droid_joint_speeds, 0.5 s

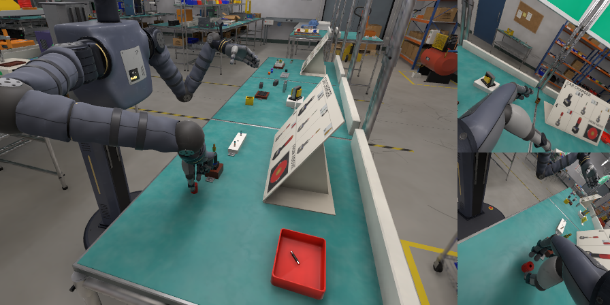R joints 92 71 -107 98 127 -67 -84, 442 -312 836, 0 0 -100, -14 99 0, 31, tips 15 24 125, 23 70 126, 6 70 125, -10 40 66, -21 39 60. L joints 11 30 34 130 69 -83 60, 473 307 1046, 40 -83 -40, -91 -42 -2, 96, tips 15 12 123, 21 -106 124, 4 -106 125, -13 -107 122, -28 -104 102. Torso joints 613. Base. Camera 654 -863 1284, -17 84 -51, 98 22 3

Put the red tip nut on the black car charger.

[-0.05, -0.02, 0.00, -0.03, 0.00, 0.04, -0.04, 0.67, 0.000, 0.000, 0.000, 0.000, 0.000, 0.000, 0.000, 0.000, 0.000, 0.000, 0.000, 0.000, 0.000, 0.000, 0.000, 0.00, 0.00, 0.00, 0.00, 0.00, 0.00, 0.00, 0.00, 0.000, 0.000, 0.000, 0.000, 0.000, 0.000, 0.000, 0.000, 0.000, 0.000, 0.000, 0.000, 0.000, 0.000, 0.000, 0.000, 0.000, 0.000, 0.000]
